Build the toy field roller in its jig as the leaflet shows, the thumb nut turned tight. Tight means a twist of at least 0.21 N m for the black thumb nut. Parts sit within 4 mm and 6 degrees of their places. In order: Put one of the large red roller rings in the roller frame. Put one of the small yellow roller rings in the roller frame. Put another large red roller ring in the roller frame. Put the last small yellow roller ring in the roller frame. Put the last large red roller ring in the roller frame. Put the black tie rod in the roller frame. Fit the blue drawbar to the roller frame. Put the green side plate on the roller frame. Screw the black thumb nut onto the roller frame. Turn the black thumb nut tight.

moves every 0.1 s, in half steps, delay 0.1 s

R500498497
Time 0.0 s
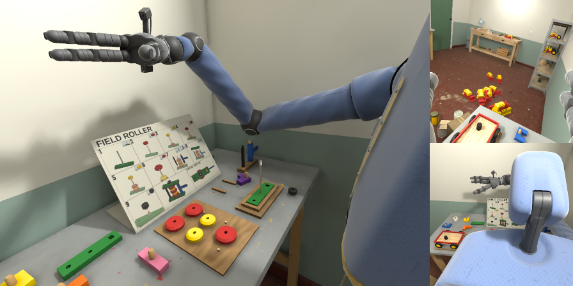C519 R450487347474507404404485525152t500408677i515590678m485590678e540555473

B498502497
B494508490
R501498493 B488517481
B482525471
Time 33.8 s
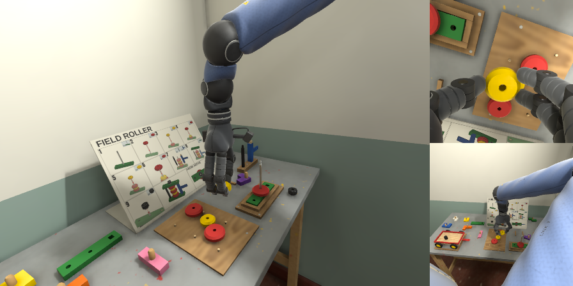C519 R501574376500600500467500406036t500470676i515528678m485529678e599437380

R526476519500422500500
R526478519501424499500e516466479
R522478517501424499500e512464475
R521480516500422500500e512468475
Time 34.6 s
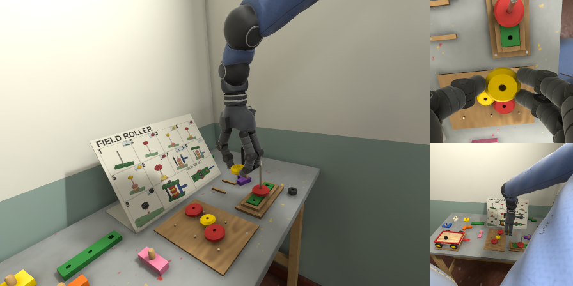C519 R512565385500600500573500432036t500470676i515528678m485529678e608421369

R534480525500424500500
R529488521501422499500
R525494517501422499500e519500503
R523496516500424500500e532518521
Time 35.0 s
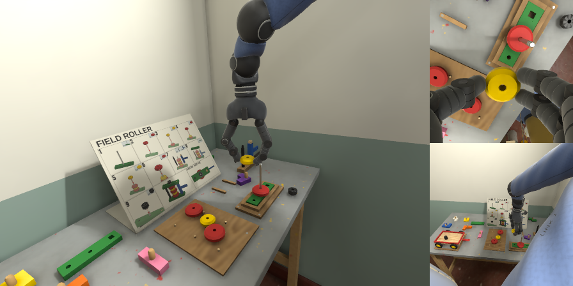C519 R520561391500600500598500482036t500470676i515528678m485529678e612415364

R525498517500424500500e532520521
R525498517500424500500e526516519
R522498515500426500500e525516517
R516498512501426499500e515510511
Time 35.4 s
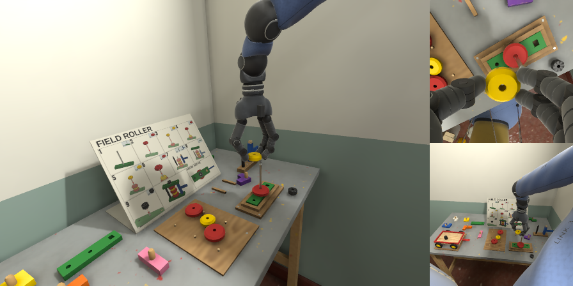C519 R526561395500600500592500539036t500470676i515528678m485529678e619417368

R516502512501436499500e518518516
R519506515500456500500e522522520
R516508512500476500500e515516513
R509502505500490500500
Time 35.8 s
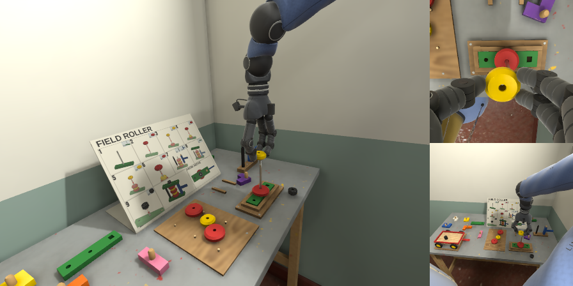C519 R530562399500600500565500576036t500470676i515528678m485529678e624420370

hold
R498496496501500499500
R497498497
hold
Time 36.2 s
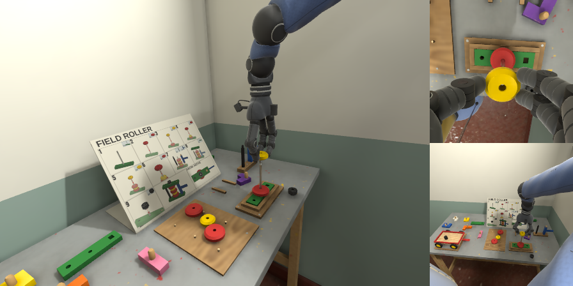C519 R531562400500600500561500579036t500470676i515528678m485529678e624421371

R500502500
R500510503
R500514503
R499514501
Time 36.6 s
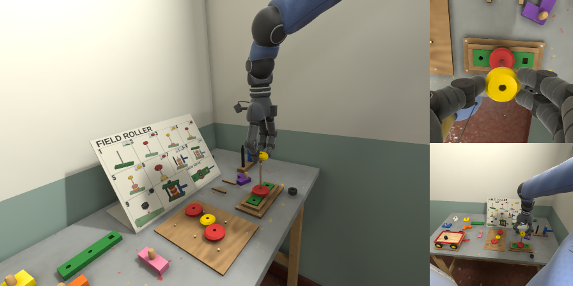C519 R531563400500600500561500579036t500470676i515528678m485529678e624421371

R499510499
hold
hold
hold
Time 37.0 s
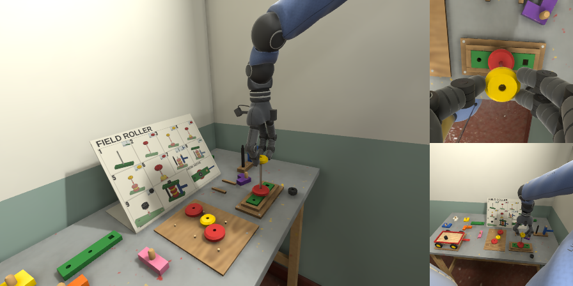C519 R531566401500600500562500579036t500470676i515528678m485529677e623423373

hold
hold
hold
R497496497
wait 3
R497522497
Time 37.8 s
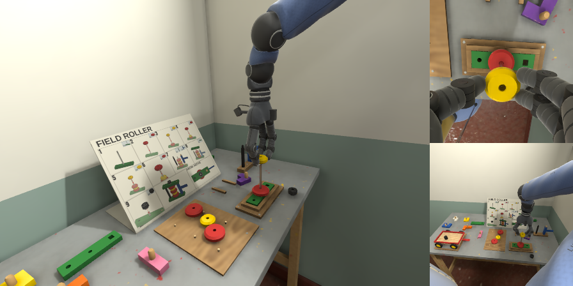C519 R531566401500600500562500579036t500470676i515528678m485529677e623423372

R497548497e500548538
R499570499e504572555
R500578500
R500572497
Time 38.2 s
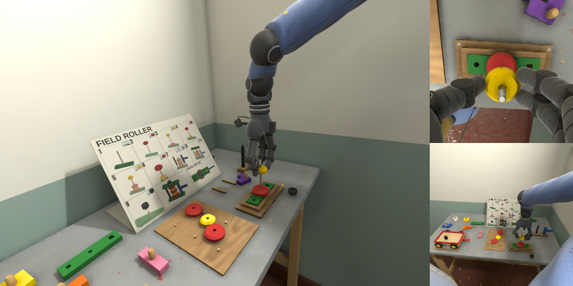C519 R531578401500600500561500579036t500470676i515528678m485529677e623431379

R498558496
R498544496
R500530497
R500514497
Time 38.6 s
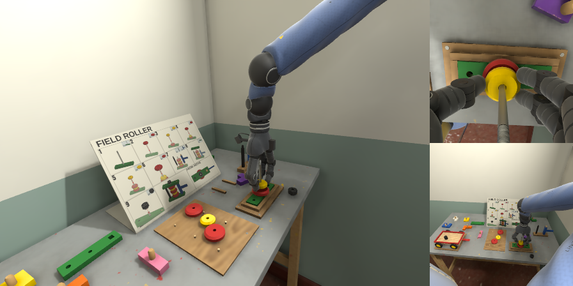C519 R531590400501600500562500579036t500470676i515528678m485529677e620440385

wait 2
Rt500515496i500488497m500488497
R499498499t500505499i500496499m500496499
Rt500499500i500501500m500501500
R497494497t500498500i500502500m500502500
R497470497t500497500i500503500m500503500
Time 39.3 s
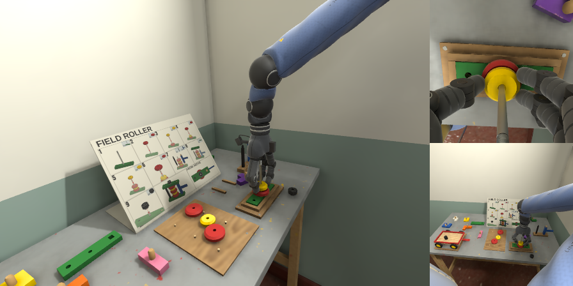C519 R531591400500600500562499579038t500468676i515528678m485529678e620441385

R499440499t500496500i500504500m500504500
R500412497t500488500i500513500m500513500e520450469
R498398496i500513500e521442462
R490398496e514448464
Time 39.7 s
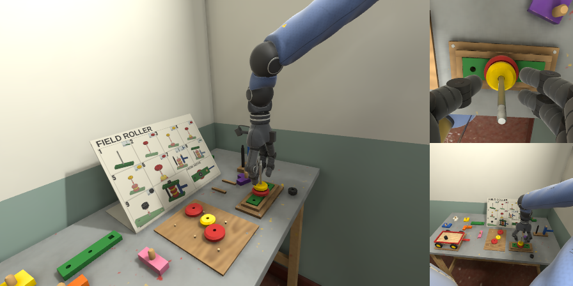C519 R531580401500600501562500579049t500463677i515534678m485535678e623434381

R478416494e499462472
R454446488e471478482
R428472481e444494493
R410500474e421512504
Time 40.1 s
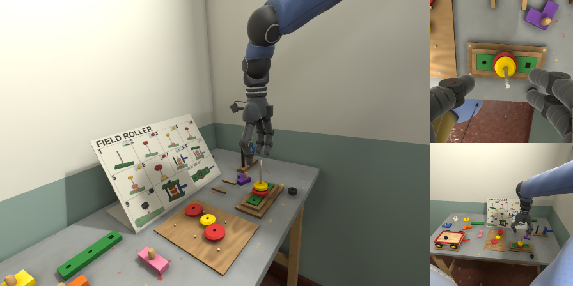C519 R526562399500600501562500579066t500455676i515543678m485544678e623425374

R400518471e410524510
R400536471499500501500e407534513
R404548472
R405556473
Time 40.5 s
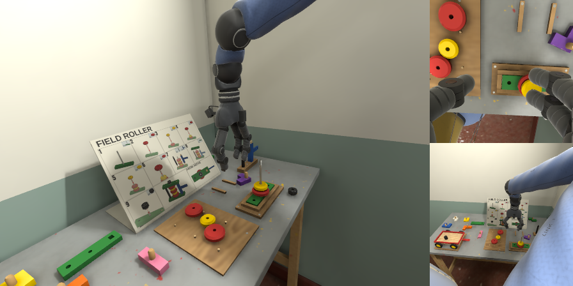C519 R506565394501600500562500579066t500455676i515543678m485544678e604428375

R408558473
R411556473
R417554476
R431544481
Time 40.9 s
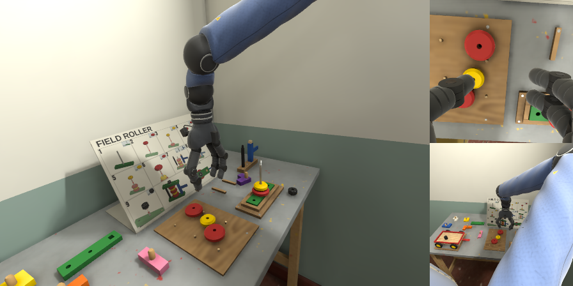C519 R486578389500600499562500579066t500455676i515543678m485544678e583439377

R453530487
R477514493
R493502496
hold
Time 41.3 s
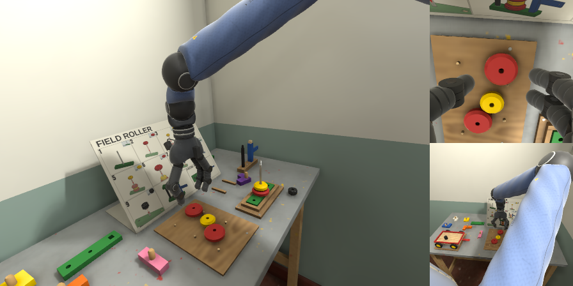C519 R475585386500600499562500579066t500455676i515543678m485544678e572446376

hold
hold
hold
hold
R501500499
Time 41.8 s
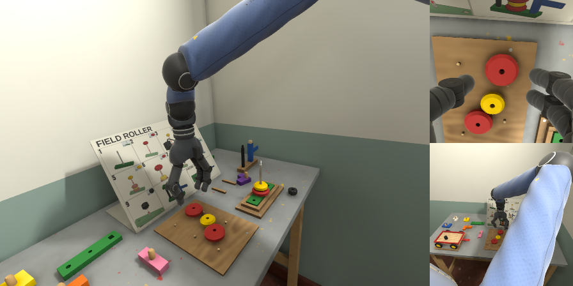C519 R475585386500600500562500579066t500455676i515543678m485544678e573446376

hold
hold
hold
R499520499
R497544497500498500500
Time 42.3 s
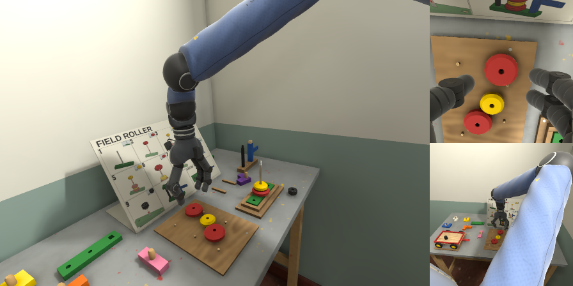C519 R475586386500600500562501579066t500455676i515543678m485544678e573446376

R497554497
R499548499
R500538494
R500528497
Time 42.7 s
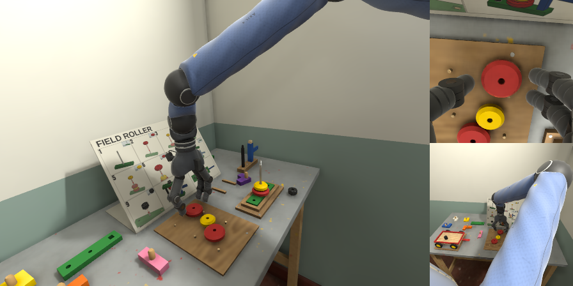C519 R475596386500600499561501579066t500455676i515543678m485544678e570453379

R500516497
hold
Ri500501501
Rm500500501
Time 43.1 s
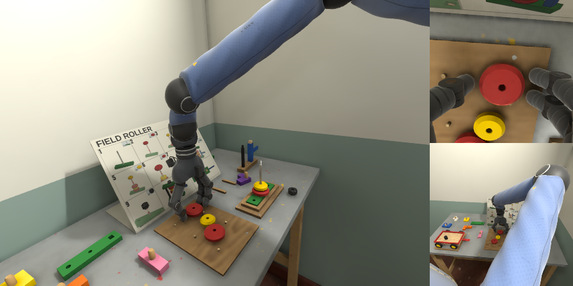C519 R474600386500600500561500579067t500455676i515544677m485544677e569455380

Rt500504500i500497501m500496501
Rt500505500i500495500
Rt500505500i500495500m500495500
Rt500505500i500495500m500495500
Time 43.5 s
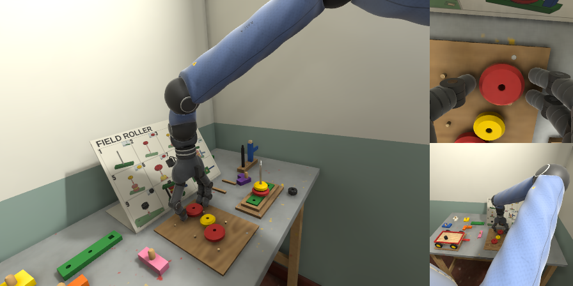C519 R475600386500600500561500579063t500457676i515543678m485543678e569455379

Rt500505500i500495500
Rt500505500
Rt500505500i500495500m500495500
Rt500500501i500500501
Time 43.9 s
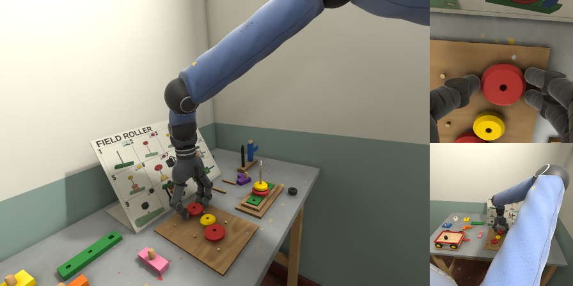C519 R475600386500600500561500579055t500462677i515538678m485542678e569455379

Rt500499500m500495500
Rm500495500
Rt500505499i500497500m500498500
Rt500514497i500492499m500493499
